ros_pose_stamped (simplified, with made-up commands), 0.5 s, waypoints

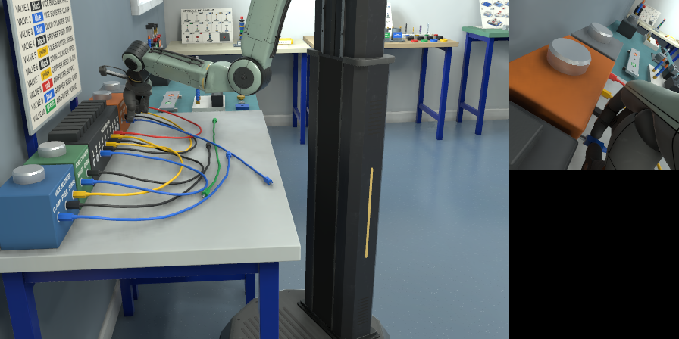R 388 -452 900, 15 -5 -99, -39 -92 -1, 1, tips 21 41 129, 25 67 131, 8 54 76, -13 51 67. Base. Camera 802 1235 1357, -42 -84 -35, -89 46 -1
pose: {position: {x: 0.3878, y: -0.4516, z: 0.8999}, orientation: {x: 0.977, y: -0.199, z: 0.079, w: 0.009}}
gripper: {position: 0.0005}
thumb: {thumb_x: 0.0214, thumb_y: 0.0406, thumb_z: 0.1287}
index: {index_x: 0.0250, index_y: 0.0667, index_z: 0.1312}
middle: {middle_x: 0.0082, middle_y: 0.0538, middle_z: 0.0756}
ring: {ring_x: -0.0133, ring_y: 0.0515, ring_z: 0.0673}
base: {forward: 0.0000, left: 0.0000, turn_left: 0.000}

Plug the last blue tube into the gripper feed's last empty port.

pose: {position: {x: 0.3828, y: -0.4491, z: 0.9009}, orientation: {x: 0.977, y: -0.198, z: 0.080, w: 0.010}}
gripper: {position: 0.0002}
thumb: {thumb_x: 0.0263, thumb_y: 0.0615, thumb_z: 0.1177}
index: {index_x: 0.0285, index_y: 0.0477, index_z: 0.1181}
middle: {middle_x: 0.0081, middle_y: 0.0546, middle_z: 0.0752}
ring: {ring_x: -0.0138, ring_y: 0.0520, ring_z: 0.0668}
